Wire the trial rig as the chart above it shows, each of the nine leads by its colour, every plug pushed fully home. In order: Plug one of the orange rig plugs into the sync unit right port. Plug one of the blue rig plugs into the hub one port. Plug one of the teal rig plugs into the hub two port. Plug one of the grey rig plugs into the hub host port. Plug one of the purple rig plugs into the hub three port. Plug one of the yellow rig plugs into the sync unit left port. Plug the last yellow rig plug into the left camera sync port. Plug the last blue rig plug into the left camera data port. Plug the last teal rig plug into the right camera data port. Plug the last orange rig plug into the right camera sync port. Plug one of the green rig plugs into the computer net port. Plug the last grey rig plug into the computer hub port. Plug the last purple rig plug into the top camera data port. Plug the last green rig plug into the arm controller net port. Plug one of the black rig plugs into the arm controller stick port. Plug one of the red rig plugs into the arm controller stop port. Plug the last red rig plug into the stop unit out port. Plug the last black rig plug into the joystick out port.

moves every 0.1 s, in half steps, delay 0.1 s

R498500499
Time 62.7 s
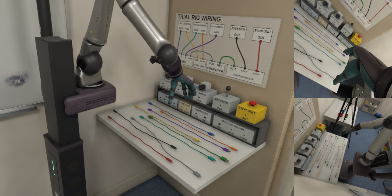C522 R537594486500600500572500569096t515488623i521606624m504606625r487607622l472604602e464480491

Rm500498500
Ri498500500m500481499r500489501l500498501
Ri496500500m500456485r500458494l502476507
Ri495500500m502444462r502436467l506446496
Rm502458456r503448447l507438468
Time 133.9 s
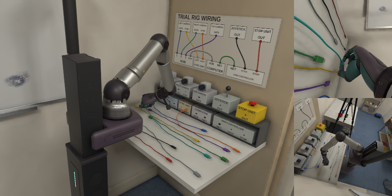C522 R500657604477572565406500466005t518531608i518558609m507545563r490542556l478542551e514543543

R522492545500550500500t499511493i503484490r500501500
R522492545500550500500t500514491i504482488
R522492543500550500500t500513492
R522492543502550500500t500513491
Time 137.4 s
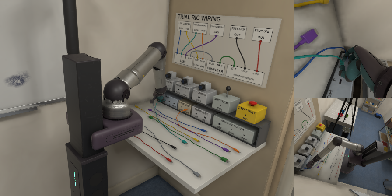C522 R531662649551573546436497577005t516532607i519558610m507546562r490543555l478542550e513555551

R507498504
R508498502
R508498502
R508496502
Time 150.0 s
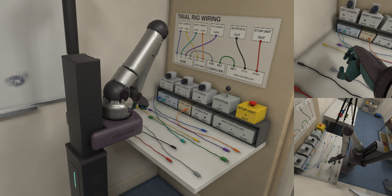C522 R487653581469587539575497566016t518525606i517568608m507543574r490540566l479539560e511527527

R494568489
R497554493
R499534496
hold
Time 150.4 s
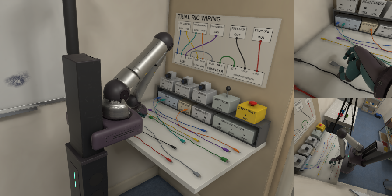C522 R486663580467586540577500564016t518525606i517568608m507543574r490540566l479539560e519541536

R500506498
hold
hold
hold
hold
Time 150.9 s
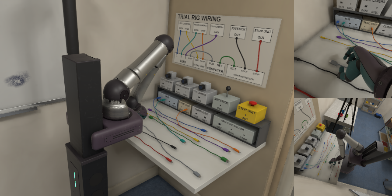C522 R486665580467586540577500564016t518525606i517568608m507543574r490540566l479539560e520544537

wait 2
R492506509500502500500
R486516522500504500500
R477524534500506500500
R474530538
R480532531500504500500
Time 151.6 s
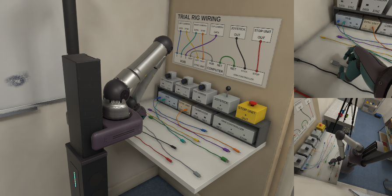C522 R484667583468586540578500563016t518525606i517568608m507543574r490540566l479539560e519546541

R486530520
R493528507
R498522502
R498518500
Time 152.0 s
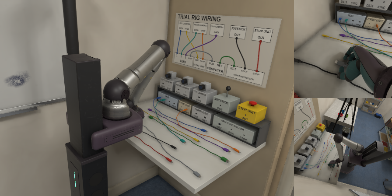C522 R481672587468586541579500561016t518525606i517568608m507543574r490540566l479539560e517552546

R500512498
hold
R500504498
Rt499500500
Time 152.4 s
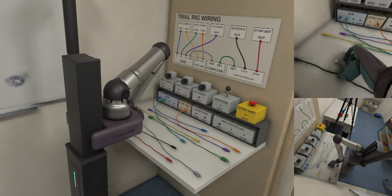C522 R481674587468586541579500561016t518525606i517568608m507543574r490540566l479539560e518554547

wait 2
R498500498t499505500i500496500
Rt500505500
Ri500495500
R500500498i500496500
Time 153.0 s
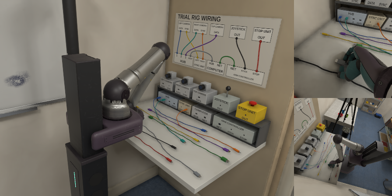C522 R481674587468586541579500561011t518528606i518565607m507543574r490540566l479539560e518554547

Rt499503500i500496500
Rt499498500i500496500
Ri500496500
Ri500496500
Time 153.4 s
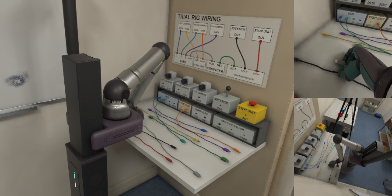C522 R481674587468586541579500561008t518529606i518560607m507543574r490540566l479539560e518554547

Ri500496500
Ri500496500
Rt499502500i500499500r500500499l500500499
Rt500505499i501497498m500500498r500500498l500500498
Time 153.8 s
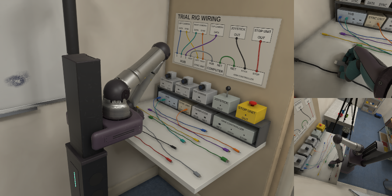C522 R481674587468586541579500561008t518527606i518557608m507543574r490540566l479539560e518554547

Rt500508498i501495497m500500497r500500497l501500497
Ri501494497m500500497r500500497
Rt500506497i501493497m500500497r500500497l501500497
Rt500506497i501492497m500500497r500500497
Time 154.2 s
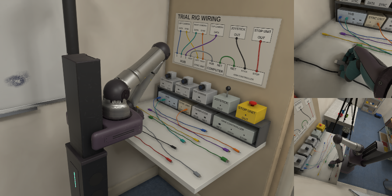C522 R481674587468586541579500561005t518531607i518558608m507543571r490540563l480539557e518554547

Rm500500497r500500497l500500497
R500500498t500508496i502489495m500500497r500500497
R500490498t501516491i504483490m500500497r500501498l500501498
R500478498t502523485i506476483m500500497r500501498
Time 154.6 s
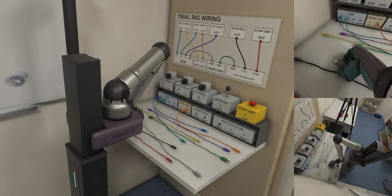C522 R481674587468586541579500561005t519531607i518558609m507544567r491540560l479539554e518554547

R502460500500502500500t501522486i505478484m500500497l500501499
R506446501500506500500t500518489i504481487m500500497r499501498l500501498
R515434507500514500500t499513492i503485491m500500497r499501497
R528430514500524500500t499511493i502487492m500501498l500501498
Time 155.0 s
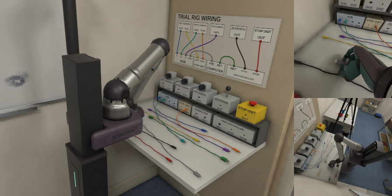C522 R482668587469586541580500560004t519532607i519558609m507544564r490541558l479540552e516549545

R539438520500536500500r500501499
R546454525500544500500m500501500r500502499l500501499
R551470528500548500500t500511494i503486492l500501500e481476494
R553482531500548500500e485492503
